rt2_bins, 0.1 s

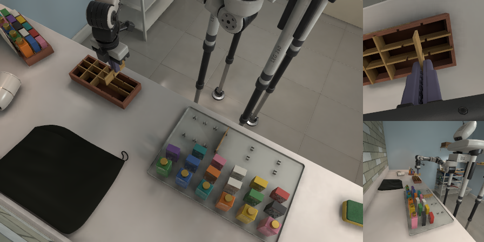R 624 -199 140, -1 1 -100, -18 98 1, 2. Base. Camera 940 338 901, -37 -28 -89, -67 74 5

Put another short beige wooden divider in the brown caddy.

0 130 121 117 128 128 128 255 128 128 128
